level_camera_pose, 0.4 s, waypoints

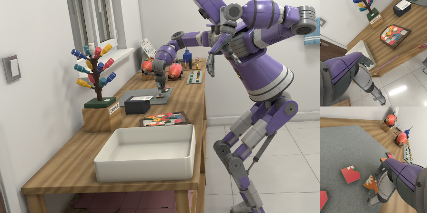R -57 542 2173, 0 100 -10, 0 10 100, 30, tips 16 16 107, 16 78 108, 6 44 74, -10 41 65. L 240 276 1454, 29 94 -15, 95 -30 -3, 96, tips 15 12 123, 21 -106 124, 4 -106 125, -12 -107 122. Base. Camera 560, -3 27 96, 99 11 0
R486636793500600490500510600030t500500500i500500500m500500500r500500500 L560569614529594485595470497096t500500500i500500500m500500500r500500500 B500500500

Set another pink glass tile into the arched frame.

R456625811504600491454510588030r500499501
